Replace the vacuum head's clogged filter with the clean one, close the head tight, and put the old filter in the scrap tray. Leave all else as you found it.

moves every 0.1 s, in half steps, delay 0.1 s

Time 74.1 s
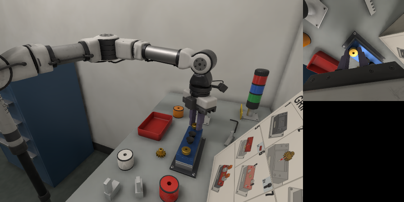C526 R537584370500600499556500417024e457521411

R500500502502386500500
R500500502502388500500
R500500500502388500500
R500500500502386500500
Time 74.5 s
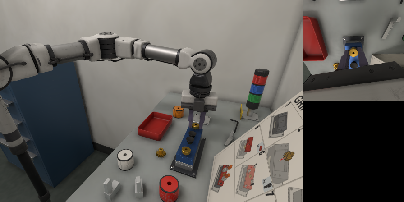C526 R537584370500600500599500486024e457520411

R500500500500386500500
R500498500500412500500
R500492500500456500500
R500488500
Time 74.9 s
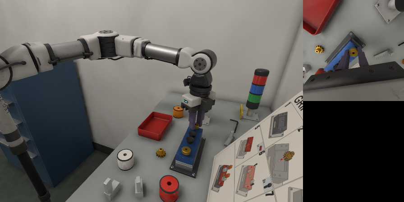C526 R537584370500600500585500553024e457518411

R500488500
R500492500
hold
R500498500
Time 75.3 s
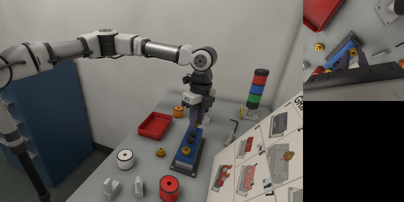C526 R537582370500600500584500555024e457517411

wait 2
R498494500500504500500
R492488498500510500500
R474486497500528500500
R455492493500550500500
